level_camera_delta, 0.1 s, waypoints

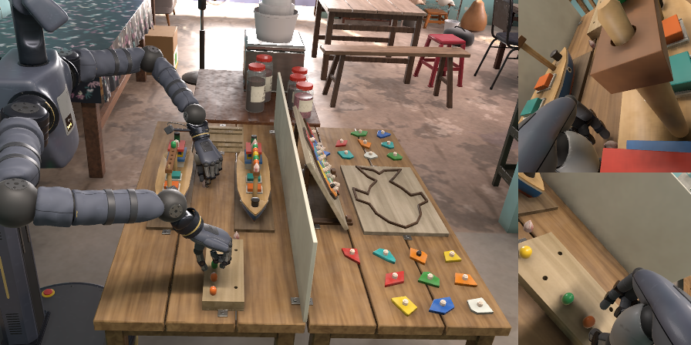R -64 835 1035, 0 100 0, 96 0 29, 16, tips 15 25 124, 16 68 126, 7 43 74, -10 40 66, -21 39 60. L -130 893 1541, 0 100 0, -53 0 85, 12, tips 15 -28 124, 15 -66 126, 6 -44 74, -10 -40 66, -21 -39 60. Camera 914, 3 48 88, 100 -6 0

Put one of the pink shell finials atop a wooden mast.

R500499500501500499500t500500500i500500500m500500500r500499500l500500500 L499506500500500501490t500493500i500507500m500500499r500500499l501500499
